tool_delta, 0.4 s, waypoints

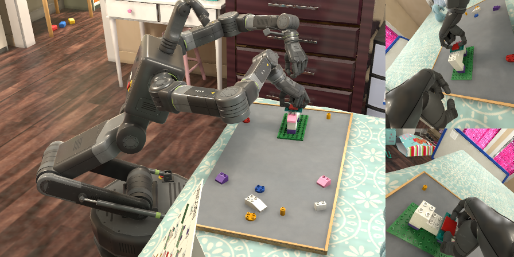R 331 899 1709, 2 100 5, 96 -1 -29, 16, tips 17 25 106, 17 68 108, 7 45 62, -10 43 56, -22 42 51. L 354 865 1924, -8 100 -2, -29 0 96, 3, tips 18 -34 106, 18 -61 108, 7 -43 74, -10 -40 66, -22 -39 60. Base. Camera 1000, -3 49 87, 100 5 0

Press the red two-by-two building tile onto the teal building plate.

R501500500500500500506t500495500i500505500m500499501r500500500l500500500 L500500500500500500499t500500500i500500499m500500500r500500500l500499499
